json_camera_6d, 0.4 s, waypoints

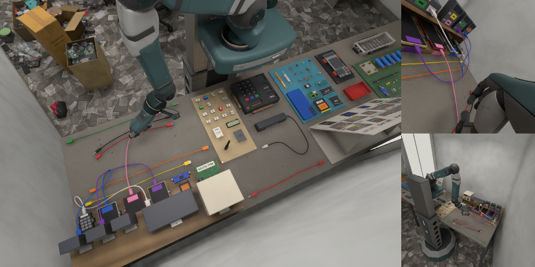R -245 -5 847, -24 34 91, -72 56 -41, 7, tips 17 31 107, 18 63 108, 6 43 74. Base. Camera 1690, 3 -38 -93
{"arm": {"position": [-0.245, -0.005, 0.847], "rotation": [0.647, 0.754, -0.114, -0.723, 0.559, -0.405], "gripper": 0.007, "thumb": [0.017, 0.031, 0.107], "index": [0.018, 0.063, 0.108], "middle": [0.006, 0.043, 0.074]}, "base": [0.000, 0.000, 0.000]}

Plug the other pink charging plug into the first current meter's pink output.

{"arm": {"position": [-0.220, -0.121, 0.869], "rotation": [0.698, 0.661, 0.278, -0.583, 0.748, -0.317], "gripper": 0.007, "thumb": [0.018, 0.031, 0.107], "index": [0.018, 0.063, 0.107], "middle": [0.006, 0.043, 0.074]}, "base": [0.000, 0.000, 0.001]}
